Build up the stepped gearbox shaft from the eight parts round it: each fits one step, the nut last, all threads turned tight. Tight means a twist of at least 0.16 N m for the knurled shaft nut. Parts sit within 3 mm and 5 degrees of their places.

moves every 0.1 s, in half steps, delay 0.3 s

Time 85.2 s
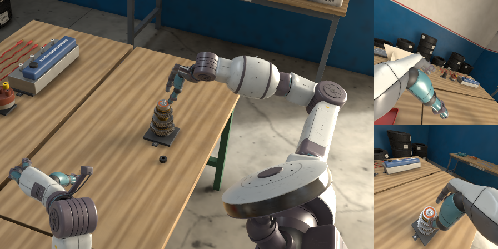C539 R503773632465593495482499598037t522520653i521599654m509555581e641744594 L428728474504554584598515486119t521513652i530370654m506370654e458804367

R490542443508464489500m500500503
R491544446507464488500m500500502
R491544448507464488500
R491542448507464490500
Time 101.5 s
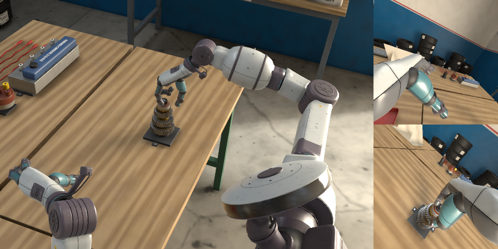C539 R502781630500600499400500503026t521525653i524589655m509554593e634745597 L428728473504554584598515486119t521514652i530370654m506370654e458804367

R547500517i500493499
R558498486i500491499
R555498456i501489499
R515498436i500492499
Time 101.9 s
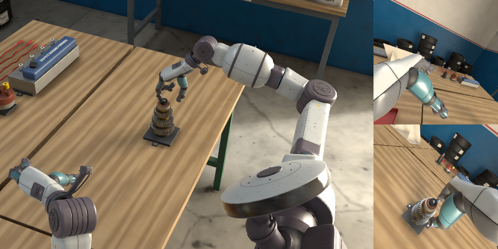C539 R505782638499600499400499504031t521525653i521599655m509554593e633745597 L428728474504554584598515486119t521514652i530370654m506370654e458804367

R468498439i500498500
R438502469i500502500
R440504508
R464502535i500502500
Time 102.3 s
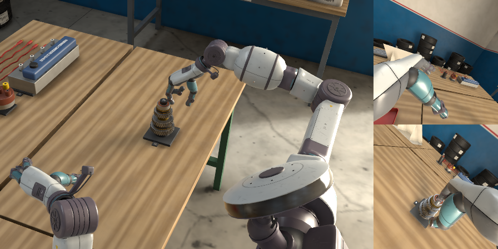C539 R511781629499600500400499505025t521525653i522588654m509554593e644741593 L429728473504554584598516486119t521514652i530370654m506370654e458804367

R492500544
R509498544e492512504
R515498541i499497500
R500492527i499492499
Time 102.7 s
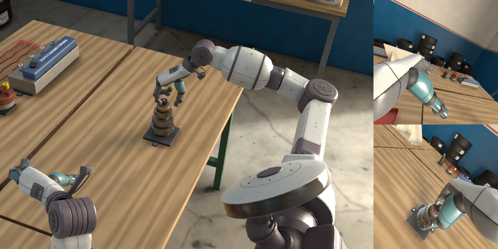C539 R501782631500600499400500504027t521525653i523592655m509554593e634744597 L428728474504554584598515486119t521513652i530370654m506370654e458804367

R482484511i500491499
R472476487i500492499
R477478473i500497500
R489486477i500501500
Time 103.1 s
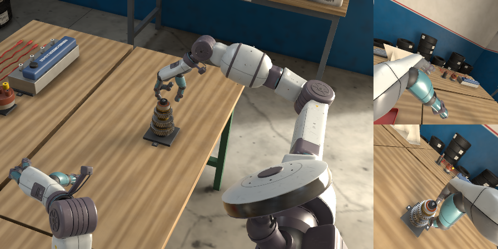C539 R501780637499600499400499504028t521525653i522593655m509554593e631746598 L428728474504554584598515486119t521514652i530370654m506370654e458804367

hold
R500500500i500502500
hold
hold
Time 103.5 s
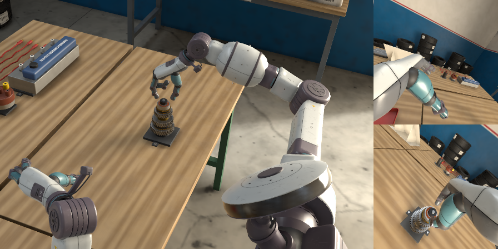C539 R497777634500600500400500505026t521525653i522589654m509554593e628747599 L428728474504554584598515486119t521514652i530370654m506370654e458804367

hold
Rt500499500i500503501m500500501
Rt500491502i501512503m499501511
Rt500477502i503524502m498518541
Rt501471500i509531499m499545556
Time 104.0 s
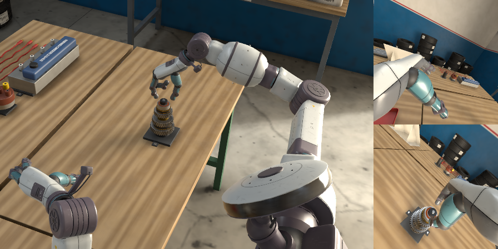C539 R497777634500600500400500504027t521525653i522590654m509554593e628747599 L428728474504554584598515486119t521514652i530370654m506370654e458804367

Rt500471497i507526497m501569546
Ri508516497m502558521
Rm502530502
Rt500497499m501513499
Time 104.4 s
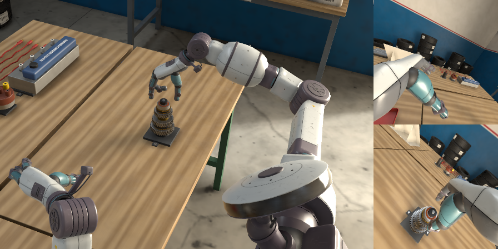C539 R497777634500600500400500504067t521505655i526614657m507570634e628747599 L428728474504554584598515486119t521514652i530370654m506370654e458804367

hold
hold
R500506500500496500500t500506501i500495501m500495500
R500514500500490500500t500510501i500491501m500491500
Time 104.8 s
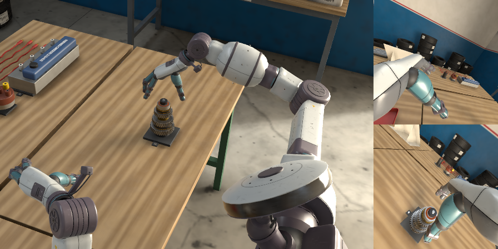C539 R497777634500600500400500504119t521487652i533630654m509627654e628747599 L428728474504554584598515486119t521514652i530370654m506370654e458804367

R500516500500488500500t500512501i500489501m500488500
R500514500500488500500t500512500i500490500m500489500
R500512500500488500500t500511500i500490500m500489500
R500510500500488500500t500511500i500490500m500489500
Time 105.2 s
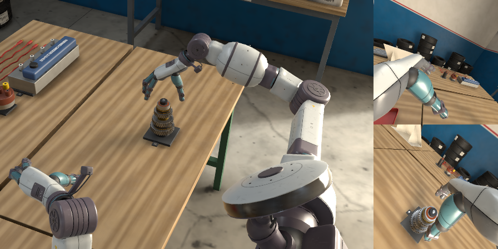C539 R497778634500600500400500501113t521492653i533625655m509625654e628747599 L428728474504554584598515486119t521514652i530370654m506370654e458804367

R500506500500488500500t500511500i500490500m500489500
R500504500500488500500t500511500i500489500m500489500
Rt500511500i500489500m500489500
Rt500510500i500489500m500489500
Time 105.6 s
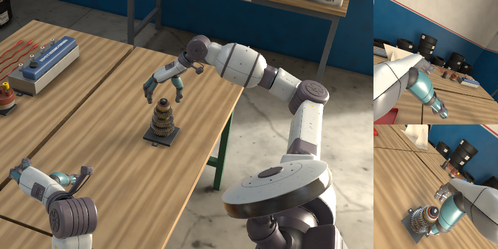C539 R497781634499600500400499492085t521506653i533611655m509611654e627748600 L428728474504554584598515486119t521514652i530370654m506370654e458804367

Rt500509500i500489500m500489500
Rt500509500i500489500m500489500
Rt500509500i500489500m500489500
Rt500509500i500489500m500489500
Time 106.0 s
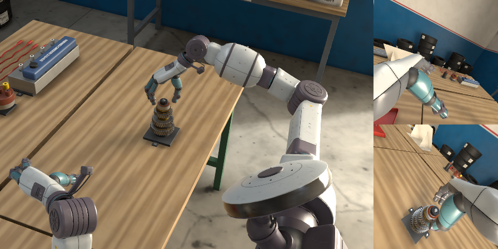C539 R497781634499600500401499487057t521520653i533597655m509597654e626748600 L428728474504554584598515486119t521514652i530370654m506370654e458804367

Rt500509500i500489500m500489500
Rt500510500i500489500m500489500
Rt500510500i500494500m500500499
R500500500t500503499i500496499m500496498
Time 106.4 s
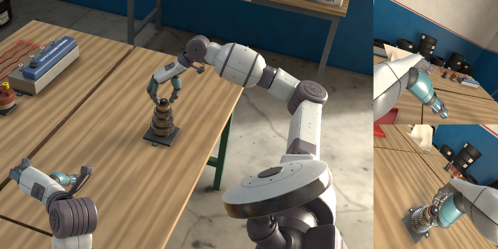C539 R497781634499600500401499487033t521530653i533584655m509583654e626748600 L428728474504554584598515486119t521514652i530370654m506370654e458804367

Rt502516494i498491496m499490495
Rt503523492i498487495m499486495
Rt503524492i498487495
Rt502522493i498488496
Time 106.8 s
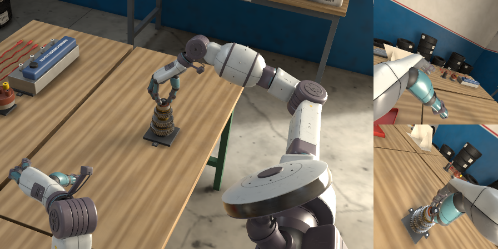C539 R497781634499600500401499487021t521536654i534577656m509579655e626748600 L428728474504554584598515486119t521514652i530370654m506370654e458804367

Ri498489496
hold
R502500501
R502502501
hold
Rt502525491i497487495m499487494
Rt503528490i497485495m499485494
Rt503531488i497484494m499484493
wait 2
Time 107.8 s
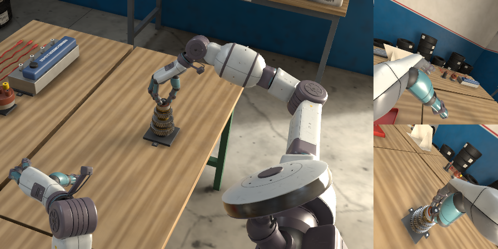C539 R497781634499600500401499487018t522538653i534575654m509577654e626748600 L428728474504554584598515486119t521514652i530370654m506370654e458804367

hold
R500502500500516500500
R500502500500530500500
R500502500500538500500
R500502500500540500500
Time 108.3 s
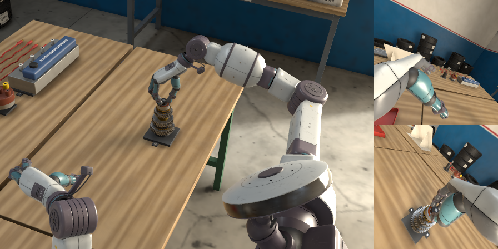C539 R497781634499600500401499487017t522538652i534575654m508577654e626748600 L428728474504554584598515486119t521514652i530370654m506370654e458804367

R500502500500540500500
R500502500500538500500
R500500500500538500500
R500500500500538500500
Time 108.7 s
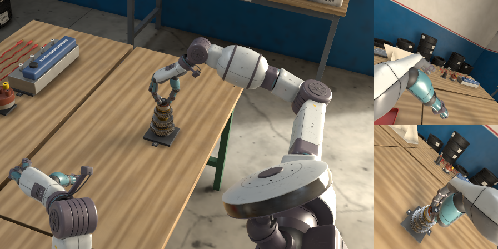C539 R497781634500600500401500512017t522539652i534575654m508577654e630746599 L428728474504554584598515486119t521514652i530370654m506370654e458804367

R500502500500538500500
R502502501500540500500t502528490m500485494
R502500501500540500500t502522492i497488495m500488495
R502500501500538500500t503525491i497486495m500486494
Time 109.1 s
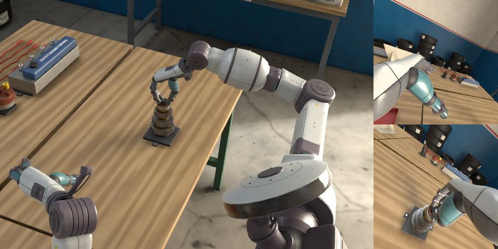C539 R497781633500600500408500538017t522539652i534575654m508577654e631745598 L428728474504554584598515486119t521514652i530370654m506370654e458804367

R502502501500538500500t505529489i497484494m499484493e486510505
R502502501501540498500t506531488m499483492
R502500501501540498500
R503500500500540500500m499482492
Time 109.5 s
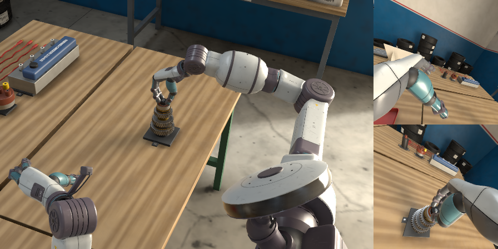C539 R497781633499600500422500562018t519538652i534575654m509578654e631745598 L428728474504554584598515486119t521514652i530370654m506370654e458804367

R503500500500538500500t508530488
R504500501501536498500
R504500501500524497500t510530489i496485494
hold
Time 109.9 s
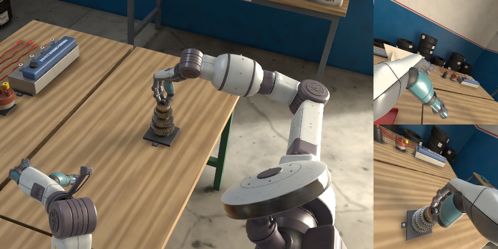C539 R497781633499600500442499582017t517539652i535574654m509578654e627747600 L428728474504554584598515486119t521514652i530370654m506370654e458804367

R504500501
R504500501500502500500t512530489
hold
hold
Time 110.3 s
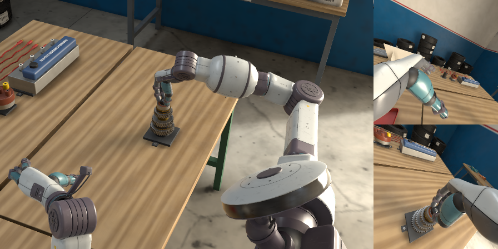C539 R496781633500600500456499590017t516539652i534574654m509579655e623749601 L428728474504554584598515486119t521514652i530370654m506370654e458804367

Rt509523493i497488496m499485494
R504498501t503508498i499496499m500495498
Rt499500500i500501500m500501500
Rt500499500
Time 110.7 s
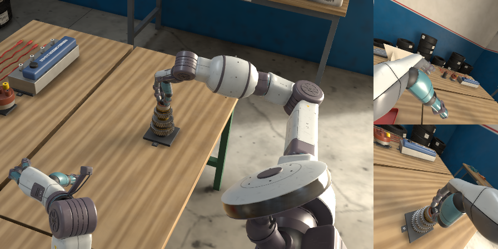C539 R496781633499600501457499590018t517539652i534574654m509579655e623749601 L428728474504554584598515486119t521514652i530370654m506370654e458804367

R504496501
R504494501t500499500i500500499m500500499
R503488500t500497499i499501499m500503499
R501484498t502493500i499507499m500507499
R500486500t503491501i500513500m500509500
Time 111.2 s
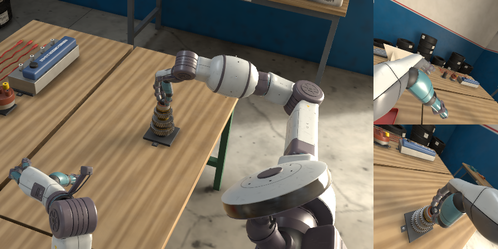C539 R497781634499600501457499590022t517537652i535577655m509581655e623749601 L428728474504554584598515486119t521514652i530370654m506370654e458804367

R500496500t503491502i500512501m500508501
Rt503494501m500504501
hold
R500496500t501500500i499500500
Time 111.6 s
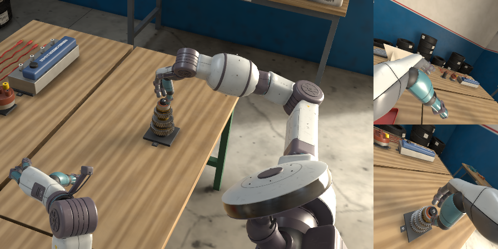C539 R497778634499600501457499590038t519529652i534587654m509588654e622749601 L428728474504554584598515486119t521514652i530370654m506370654e458804367

R505476496t500497500i500503500m500503500
R516454492503500502500t500493500i500507500m500507500
R545446476512500507500t500490500i500510500m500510500
R574450460520500513500t501490500i500510500m500510500e601462465
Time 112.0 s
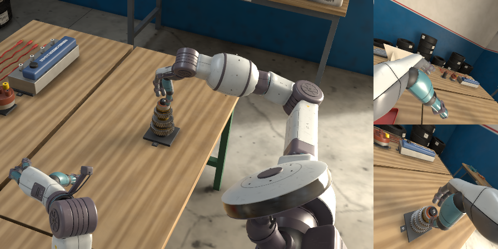C539 R497778633500600500457500590045t521525653i534591655m509591655e622749601 L428728474504554584598515486119t521514652i530370654m506370654e458804367

R595462449527500517500i500506500e633452445
R602474446528500519500e645450428
R599488447527500517500e640458419
R589492451524500515500t500499500
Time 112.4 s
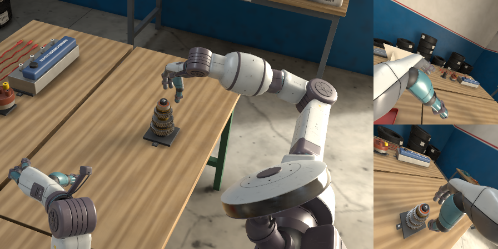C539 R508768628493599511458487590066t521515653i534602655m509602655e633744597 L428728474504554584598515486119t521514652i530370654m506370654e458804367

R570494462516500512500
R549496474510500507500
R527500487
hold
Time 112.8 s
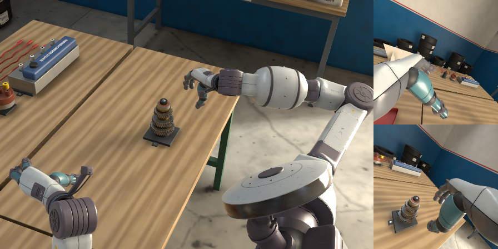C539 R527764619481593530461464585070t522513653i534603655m509604655e661736582 L428728474504554584598515486119t521513652i530370654m506370654e458804367

hold
R499500502500500500500
R500498500
hold
